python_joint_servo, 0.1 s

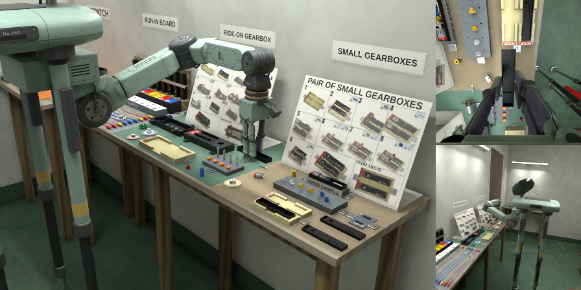R joints 2 111 86 96 68 92 -9, 530 -406 135, -1 1 -100, -100 1 1, 24. Torso joints 609. Base. Camera -325 -1261 628, 60 71 -37, 76 -65 -1
arm.servo_j([0.042, 1.933, 1.498, 1.679, 1.192, 1.612, -0.157])
arm.gripper.move(0.024)
torso.move(0.609)
base.move(0.000, 0.000, 0.000)

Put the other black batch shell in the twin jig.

arm.servo_j([0.203, 1.917, 1.553, 1.508, 1.224, 1.613, -0.137])
arm.gripper.move(0.018)
